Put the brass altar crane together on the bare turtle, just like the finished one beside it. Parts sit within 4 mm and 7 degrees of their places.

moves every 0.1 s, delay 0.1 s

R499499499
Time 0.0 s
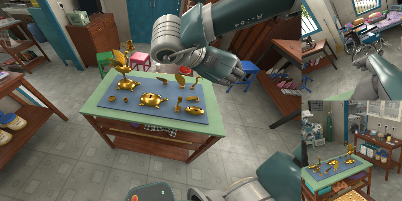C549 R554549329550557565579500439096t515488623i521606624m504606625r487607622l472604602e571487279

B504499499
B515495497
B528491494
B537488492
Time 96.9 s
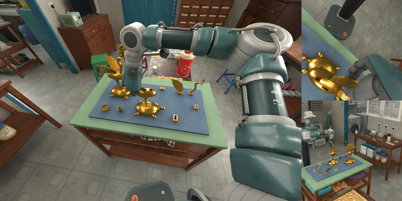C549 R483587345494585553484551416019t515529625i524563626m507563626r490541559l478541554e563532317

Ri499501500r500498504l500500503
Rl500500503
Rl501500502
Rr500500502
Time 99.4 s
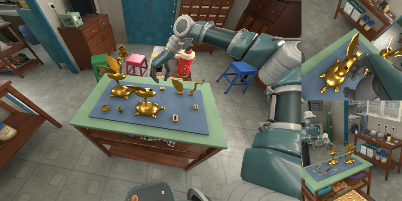C549 R513585358511599487401510498022t515529624i524566626m507565625r490540566l479539560e585537307

R511506510488533504500e513503491
R511506509488533503500
R511506509488533503500
R511507509488533504500
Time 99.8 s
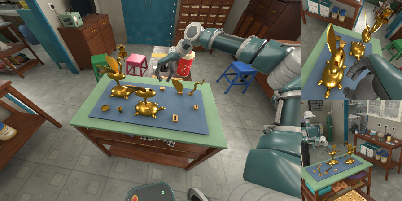C549 R517588362494595468410509543022t515529624i524566626m507565625r490540566l479539560e591538303

R511507509489533504500e513502489
R512507509489533504500e512500489
R512506508488533504500e511499489
R512507508488533504500e510498489
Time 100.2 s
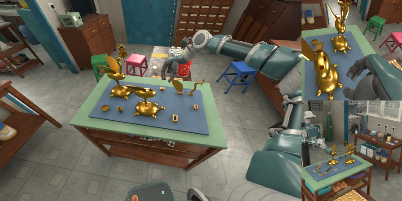C549 R521591366472587461439515578022t515529624i524566626m507565625r490540566l479539560e596539298

R512507508488533503500e509496489
R511507507488533503500e507495491
R511506507488533504500
R513508509489530504500e506503494
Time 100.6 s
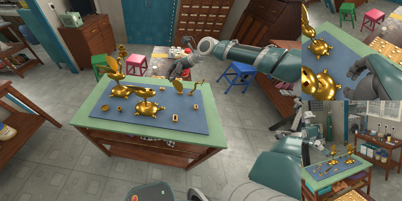C549 R525593369452580464474527593022t515529624i524566626m507565625r490540566l479539560e600537294

R518511514491524503500e503508499
R524517521494517502500
R530520528
R534522532
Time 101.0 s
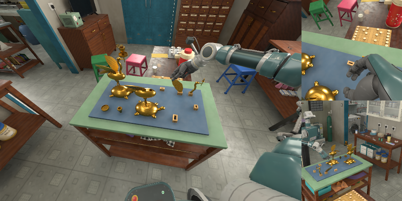C549 R533598377434572476511541591022t515529624i524566626m507565625r490540566l479539560e601539293

R536523533500500499500
R535523533
R534522533
R527522528
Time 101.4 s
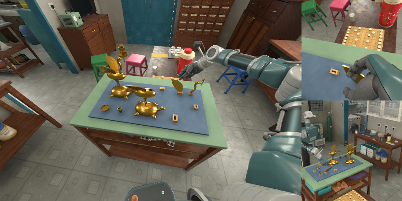C549 R548608391434571476513542590022t515529624i524566626m507565625r490540566l479539560e596547300

R512523517e481518517
R501519506e487511510
R498509500
hold
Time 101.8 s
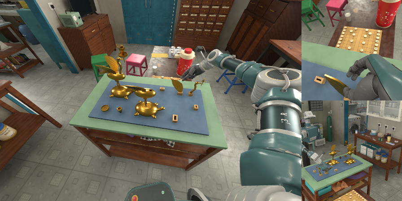C549 R555618399434571476513541590022t515529624i524566626m507565625r490540566l479539560e588554306

hold
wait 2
R499498499
R498498499
R498498499
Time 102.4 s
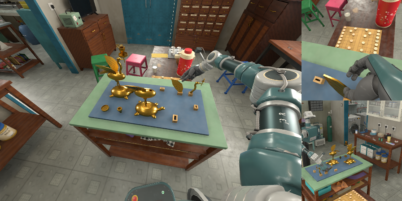C549 R555619399434572477513541590022t515529624i524566626m507565625r490540566l479539560e588555307

hold
hold
R494502496499500500500t500501500i500498499m500498500
R489506494498501500500t500502500i500497499m499499500l500500499
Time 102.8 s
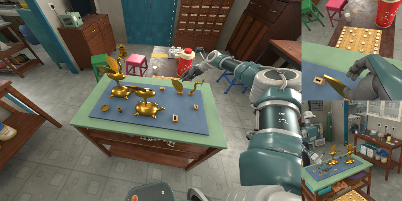C549 R555618399434572477513541590022t515529624i524566626m507565625r490540566l479539560e588555307

R486511493498501499500t500507499i500495499m499497499r500500498l501501498
R485512493t499500500i500501500m499500500r500500501l501500500
R487511493499500500500t500503499i500499500m500498499r500500499l501500500
R490508494t500498501i500501501m500500501r500500501l500500501
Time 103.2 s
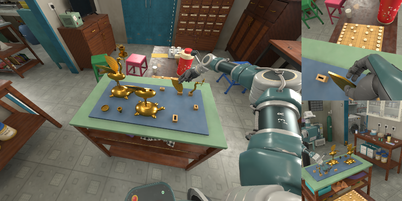C549 R549623397435572475514543589016t515532624i524563625m506563625r490540566l479539559e588555307

R494504496t500502500i500499500m500499500
Rt500506498i500497499m500498499r500500498l500500498
Rt500499500i500501500m500501500r500500501l500500501
Rl500500501
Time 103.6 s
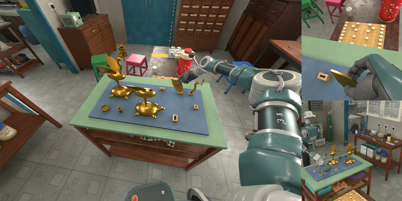C549 R547625396434571475514544589012t515535623i524561625m506562624r490540565l479539559e588556307

Rt500497502i500500501m500500501r500500501l500500501
Rt500502501i500496500m500496501
Rt500504500i500495500
Rt500505500i500495500m500495500
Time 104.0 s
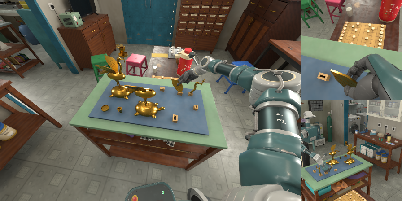C549 R547625396434571475514544589013t515533625i524561625m506561625r490540566l479539560e588556307

Rt500505500i500495500m500494500
Ri500495500
Rt500504500i500494500m500495500
Rt500505500i500499500m500495500
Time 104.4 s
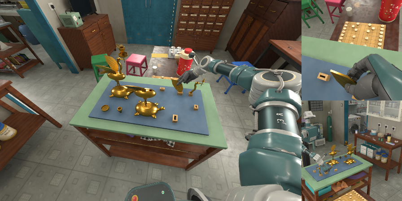C549 R547625396434571475514544589003t515538625i524556626m506555626r490540566l479539560e588556307

Rt500504499i499498499m500498499
Rt501509497i499496498m500497498r500500498l500500498
Rt501513495i498493497m500495496r500500497l501500497
hold
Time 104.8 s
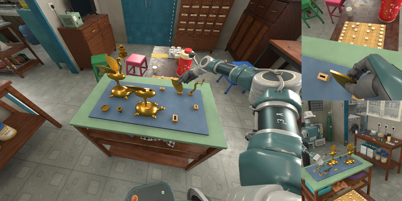C549 R547625396434571475514544589000t515539625i524555626m506554626r490540565l478539559e588556307

Rt501513495i498492497m500493497r500500497l501501497
Rr500500497
Rm499493497l500500498
Rr500500497l500500498
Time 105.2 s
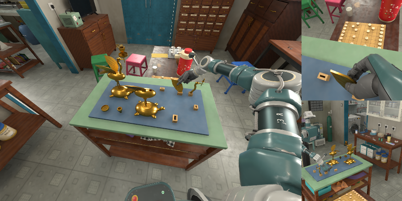C549 R547625396434571475514544589000t515540624i523554625m507553625r490540561l479540555e588556307

hold
R499497499r500501497l500501498
R499485499
R497472497
R488462492t501512496i499493498m500494497r500501498l500501498e506478494
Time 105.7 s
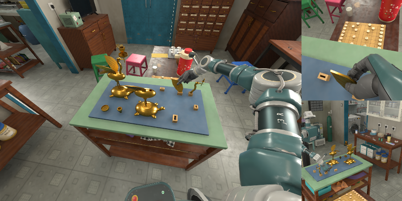C549 R547623396434571475514544589000t515540624i523554625m506553625r490541558l479540553e588555307

R476461486500500499500
R466464481i499494498
R460470479501500499500t501512496r499502499
R458473478e500478496
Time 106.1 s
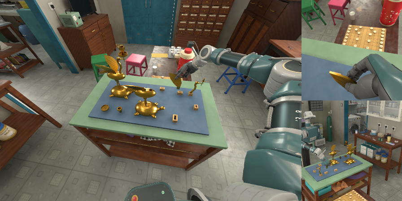C549 R539608392435572475515544589000t515539624i524554626m507553625r490541556l478541551e592544303

R458473477500500499500e496476498
R458472477500499499500e494478499
R458473477e494486501
R459473478501500499500e494488501
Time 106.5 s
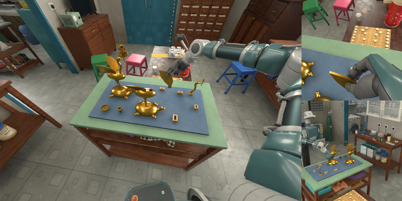C549 R522597383436573476515543589000t515539624i523553626m507553625r490543556l478541551e591534302

R459473478e491485502
R458473477e487481503
R458473477500499499500
R459473478
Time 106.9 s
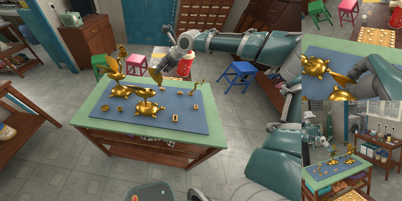C549 R504586374437574477516541590000t515539624i523553626m507553625r490543556l478541551e587527302

R461475479
R470486483500500499500
R479497488e488491503
R490501494500500500500t502512496i499495498m499494497
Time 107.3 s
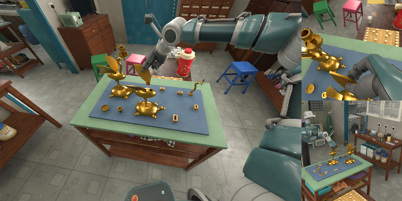C549 R489577367438575477515541590000t515539624i523553626m507553625r490543556l478541551e581520304

R496500497
hold
hold
hold
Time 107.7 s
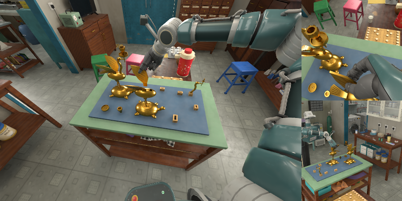C549 R487578365438575477515541590000t515539624i524554625m507553625r490543556l478541551e579519304

hold
hold
hold
R499500499
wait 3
R499500499499501499500
R498501499497502499500
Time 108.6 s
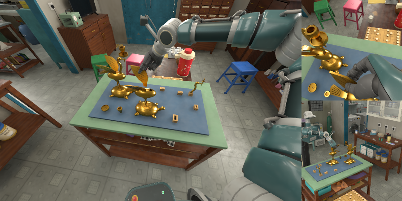C549 R487578365438575476515541590000t515539624i524554625m506553625r490543556l478541551e579519304

R498502500496502499500
R498502500496502499500
R499502500498502499500
R499503499499501499500
